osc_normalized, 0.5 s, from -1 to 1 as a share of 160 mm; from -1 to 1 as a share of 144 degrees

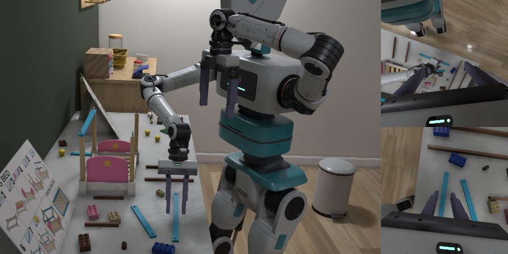R 432 102 60, 17 29 -94, 87 -49 0, 40. L 340 153 418, 0 0 -100, 0 100 0, 128. Base. Camera 1052 1130 772, -51 -80 -33, -85 52 6

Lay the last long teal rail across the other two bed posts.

[-0.010, 0.017, -0.023, 0.000, 0.000, 0.000, 0.38, 0.000, 0.000, 0.000, 0.000, 0.000, 0.000, -1.00, 0.000, 0.000, 0.000]
